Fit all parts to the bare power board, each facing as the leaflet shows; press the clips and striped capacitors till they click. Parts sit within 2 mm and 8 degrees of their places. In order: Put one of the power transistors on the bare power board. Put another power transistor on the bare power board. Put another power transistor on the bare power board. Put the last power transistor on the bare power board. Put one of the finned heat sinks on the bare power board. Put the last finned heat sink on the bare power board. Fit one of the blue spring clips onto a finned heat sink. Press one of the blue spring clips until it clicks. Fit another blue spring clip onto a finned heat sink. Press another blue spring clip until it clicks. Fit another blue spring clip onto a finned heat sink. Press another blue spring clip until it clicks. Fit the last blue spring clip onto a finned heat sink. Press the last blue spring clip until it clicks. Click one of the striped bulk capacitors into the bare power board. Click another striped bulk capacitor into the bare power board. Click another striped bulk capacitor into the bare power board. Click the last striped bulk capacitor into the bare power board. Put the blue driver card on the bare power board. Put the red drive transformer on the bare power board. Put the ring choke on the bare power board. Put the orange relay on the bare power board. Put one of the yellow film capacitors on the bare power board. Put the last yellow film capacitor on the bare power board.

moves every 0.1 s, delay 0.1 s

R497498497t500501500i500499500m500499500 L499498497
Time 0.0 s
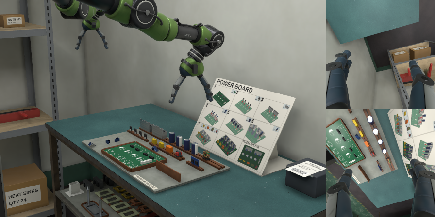C516 R523601638500600500597500525126t500425646i512574647m488574647e476519590 L406577805500600500403500475126t500575645i512426647m488426647e401523725

R498501498502498499500t500505500i500495500m500495500e499502500 L502502496501502500500
R501505501505495497500t500506500e498507498 L508509494501504499500
R504512504509490495500t500506500i500498500m500498500e494517495 L517520487501508499500
R507519507514484493500t500507502i500495501m500495501e493522493 L526531478500511499500
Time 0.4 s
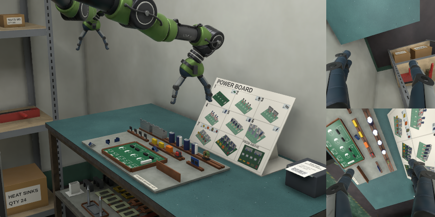C516 R524602639501600502596498527121t500430646i512569647m488569647e476520590 L407578805500600500403500477126t500575645i512426647m488426647e402525725

R507524509518478491500t500503500i500497500m500497500e490530490 L534540466500515499500
R507528509520472489500t500510499i500489499m500489499e488534487 L539547456499518499500
R505529508521467488500i500490499m500490499e485537485 L541551446499520498500
R502528506521463486500t500510499i500490499m500490499 L540551438498521498500
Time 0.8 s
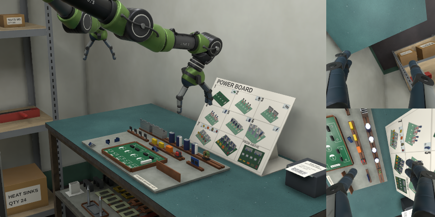C516 R527610643507597522586483548106t500439646i512561647m488561647e473529587 L418591795501600500400501493126t500575645i512426647m488426647e405537716

R499525504519461486500t500511500i500488500m500488500 L536549432498522498500
R495522501517460485500t500504500i500497500m500497500 L532545428499523499500
R492519497515460485500t500511501i500492501m500492501 L527541423499523499500
R488518493513459485500t500506500i500494500m500494500 L522537419499524500500
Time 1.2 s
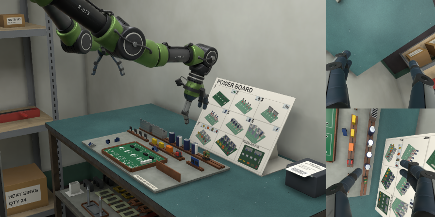C516 R527618645507589545556459572086t500448646i512551647m488551647e467542581 L430607774503600498402503517126t500575645i512426647m488426647e407556698

R486517489510458485500t500511500i500488500m500488500 L516532415499525500500
R484516485508458485500t500511500i500489500m500489500 L510527412499525500500
R483515481506458484500t500511500i500488500m500488500 L503521410500526500500
R482514477504458484500t500511500i500488500m500488500 L496514409500527500500
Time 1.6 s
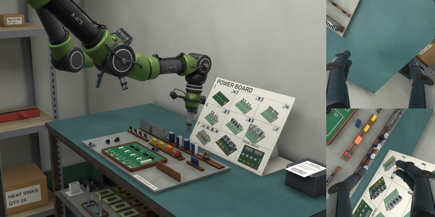C516 R523624643497583556513445582062t500461646i512540647m488540647e459553575 L436617748502600496410503543126t500575645i512426647m488426647e403570675

R481513473501458484500t500512500i500488500m500488500 L490507411501528500500
R481512470499458483500t500504499i500497499m500497499 L484501414501527500500
R483511466496458483500t500510497i500492498m500492498 L481497424502525500500
R484510463494458483500t500503500i500496500m500496500 L480494435502522500500
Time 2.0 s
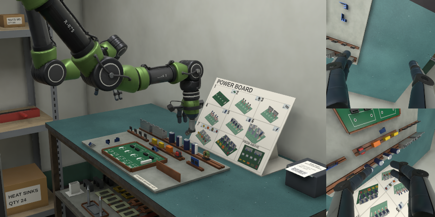C516 R518628635486583554465445576041t500471645i512530646m488530646e451562567 L433620721500600498426502568126t500575645i512426647m488426647e389579651

R486508460491459483500t500506499i500495500m500495500 L482495450502518500500
R488507458490459482500t500513496i500490498m500490498 L486498464501514500500
R491505456488460482500t500503500i500498500m500498500 L491500478501509500500
R494503454486461482500t500496502i500501501m500501501 L495501489500505500500
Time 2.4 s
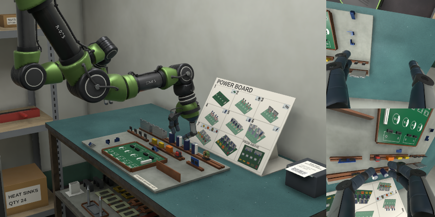C516 R513631622482590538426462555023t500482643i512522645m488522645e442569560 L428618705500600500441500581126t500575645i512426647m488426647e374579637

R497500454484463482500
R499498455483466483500
R500496460483470484500
R501496465485475486500t500499500
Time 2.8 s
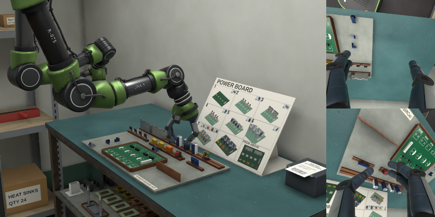C516 R513631607489598516404485525032t500475646i512524647m488524647e433574553 L427619704500600500443500582126t500575645i512426647m488426647e372579635

R502497473488481489500
R502499481491487492500 L499499499
R502501488494492495500
hold
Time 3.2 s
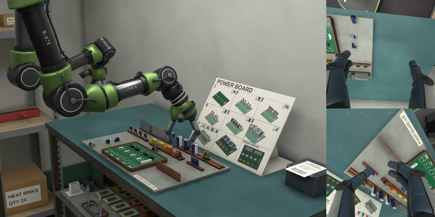C516 R514631599498600502400498506033t500474646i512524647m488524647e427576549 L427619703500600500443500582126t500575645i512426647m488426647e372579635

hold
hold
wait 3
R498499499 L498499498
hold
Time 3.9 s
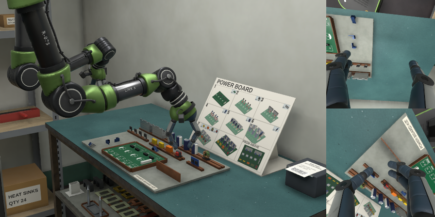C516 R514631598500600500400500504033t500474646i512524647m488524647e426577548 L427619703500600500443500582126t500575645i512426647m488426647e372579635

hold
R499499499
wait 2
B500500501
B500500508
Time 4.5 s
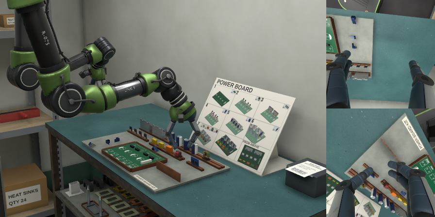C516 R514631598500600500400500504033t500474646i512524647m488524647e426577548 L427619703500600500443500582126t500575645i512426647m488426647e371579635

B500501520
B500502534
B499502547
B499502558
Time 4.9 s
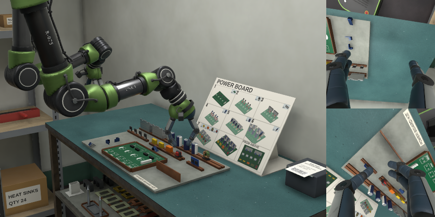C516 R513631605500600500400500498033t500474646i512524647m488524647e428577551 L421618706500600500439500579126t500575645i512426647m488426647e369579635

B499503567
B499503573
B499503576
B499503577
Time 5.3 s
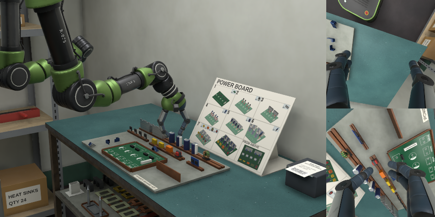C516 R505631632500600500402500480033t500474646i512524647m488524647e432577563 L396619714500600500425500566126t500575645i512426647m488426647e358579634

B499504576
B499503572
B499503564
B499502555
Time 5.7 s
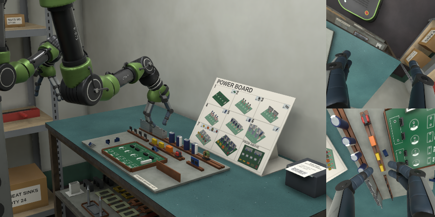C516 R491631661500600500409500459033t500474646i512524647m488524647e434577577 L366619716500600500412500548126t500575645i512426647m488426647e347579630

B499502544
B499501531
B500501517
hold
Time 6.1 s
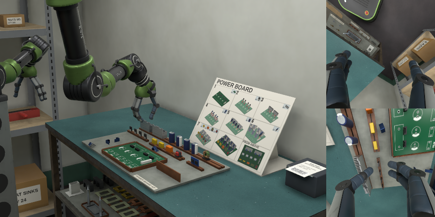C516 R479631676500600500415500447033t500474646i512524647m488524647e434577586 L348619715500600500407500536126t500575645i512426647m488426647e340579627

hold
hold
hold
hold
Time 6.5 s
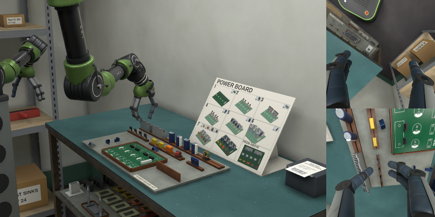C516 R478631677500600500416500446033t500474646i512524647m488524647e434577586 L347619714500600500406500535126t500575645i512426647m488426647e340579627

R500508502t500505500i500495500m500495500
R500518505500499500500t500505499i500496499m500496499
R501530509500498500500t500503500i500497500m500497500
R501536511501497500500t500505500i500495500m500495500
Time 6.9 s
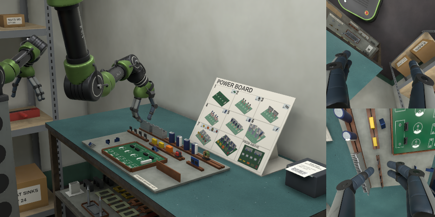C516 R478633678500600500416500446027t500478646i512522647m488522647e434577587 L347619714500600500406500535126t500575645i512426647m488426647e340579626

R501535509
R501528506t500505500i500495500m500495500
R500517502t500505498i500496499m500496499
Rt500513495i500490497m500490497
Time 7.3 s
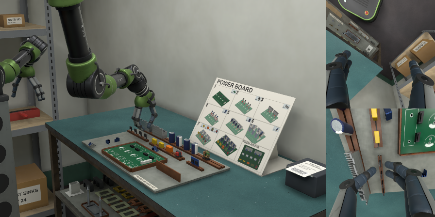C516 R479644681500600500417500444018t500482646i512517647m488517647e436576590 L347619715500600500406500535126t500575645i512426647m488426647e340579627

Rt500503499i500497499m500497499
Rt500506498i500495498m500495498
R500500499t500494503i500503502m500503502
hold
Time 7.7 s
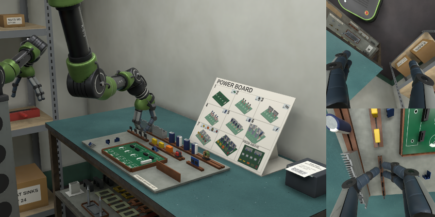C516 R479646681500600500417500444004t500490643i512511645m488511645e436575591 L347619714500600500406500535126t500575645i512426647m488426647e340579626

R500500499
R500504499
R500508499i500501500m500501500
R500511499499499500500
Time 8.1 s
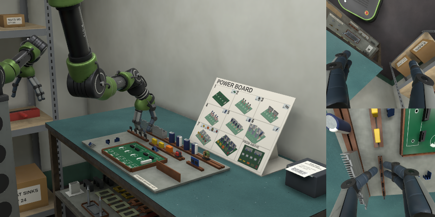C516 R479647681500600500417500444012t500485645i512514647m488514647e436575591 L347619714500600500406500535126t500575645i512426647m488426647e340579626

R500511499
R500510499
R500509499
R500506499
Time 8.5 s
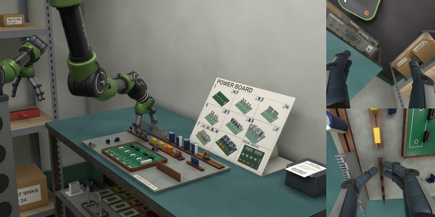C516 R479650681500600499418499443012t500485645i512514647m488514647e436575592 L347619714500600500406500535126t500575645i512426647m488426647e340579626

hold
hold
Rt500504500i500496500m500496500
Rt500505500i500495500m500495500
Rt500505500i500495500m500495500
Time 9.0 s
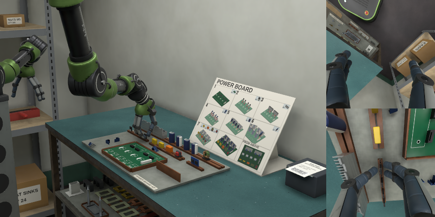C516 R479652681500600499418500443011t500485646i512514647m488514647e436575592 L347619714500600500406500535126t500575645i512426647m488426647e340579626

Rt500505500i500495500m500495500
Rt500505500i500495500m500495500
Rt500501500i500497500m500497500
Rt500503498i500497498m500497498
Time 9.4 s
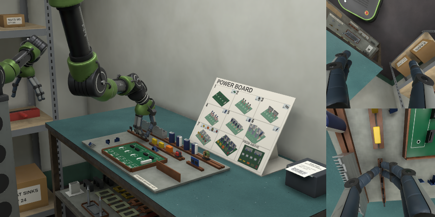C516 R479652681500600499418500443001t500490646i512509647m488509647e436575592 L347619714500600500406500535126t500575645i512426647m488426647e340579626

Rt500506496i500496497m500496497
Rt500506497
Rt500507498i500495499m500495499
Ri500495499m500495499
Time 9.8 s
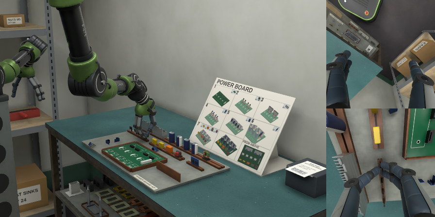C516 R479652681500600499418499443000t500491645i512508646m488508646e436575592 L347619714500600500406500535126t500575645i512426647m488426647e340579626

Rt500506498
hold
hold
R500491499
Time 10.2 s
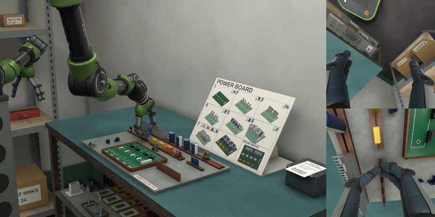C516 R479652681500600499418500443000t500491646i512508647m488508647e436575592 L347619714500600500406500535126t500575645i512426647m488426647e340579626

R500482497
R501474490
R503471479
R505474461499500501500
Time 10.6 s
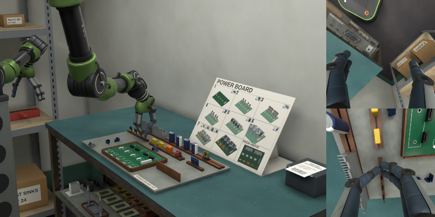C516 R479648681500600500418500443000t500491645i512508647m488508647e436575591 L347619714500600500406500535126t500575645i512426647m488426647e340579626

R508479444
R510486429498500502500
R512490420498500502500
R512494417498500502500
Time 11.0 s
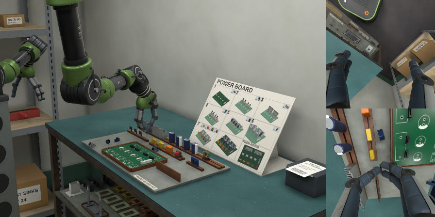C516 R481641666499600499418498443000t500492645i512508647m488508647e432578578 L347619714500600500406500535126t500575645i512426647m488426647e340579626

R512496417498500502500
R510499424
R508502434498500501500
R506508449
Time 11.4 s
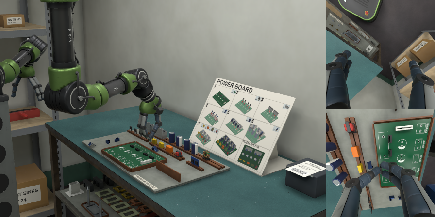C516 R485639641496600497418495443000t500492645i512508647m488508647e424579561 L347619714500600500406500535126t500575645i512426647m488426647e340579627

R505513463
R503516477
R501517488
R500512495
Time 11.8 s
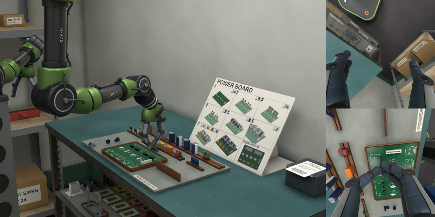C516 R487642627496600496418494443000t500492645i512508647m488508647e418579555 L347619714500600500406500535126t500575645i512426647m488426647e340579627

hold
R500502499500500500500
hold
hold
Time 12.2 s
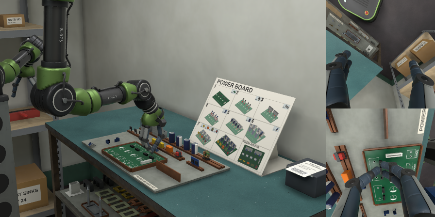C516 R487645626496600496418494443000t500492645i512508647m488508647e417578555 L347619714500600500406500535126t500575645i512426647m488426647e340579627

hold
R499501499
R500502500499499501500
R500504500499499502500
R500505500
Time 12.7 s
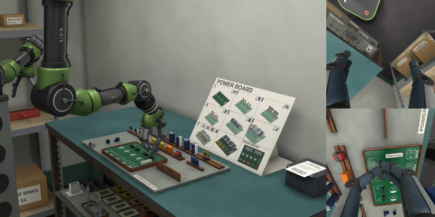C516 R487646626495600495418493443000t500492645i512508647m488508647e417578555 L347619714500600500406500535126t500575645i512426647m488426647e340579627

R500506500
R499506500
R499506499
R499506499
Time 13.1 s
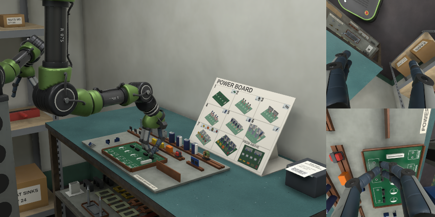C516 R487648626494600495419492442000t500492645i512508647m488508647e418579556 L347619714500600500406500535126t500575645i512426647m488426647e340579627

R500505499t500505498i500494497m500494497
R500503499
hold
hold
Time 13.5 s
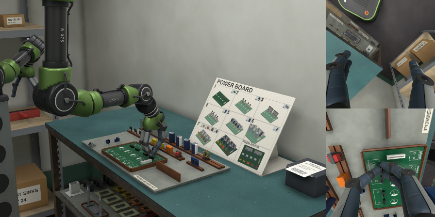C516 R487649626494600495419492442000t500491645i512508647m488508647e419579556 L347619714500600500406500535126t500575645i512426647m488426647e340579627

R499500499i500495498m500495498
R500499499t500502499i500498499m500498499
Rt500499500i500501500m500501500
Rt500498500i500502500m500502500
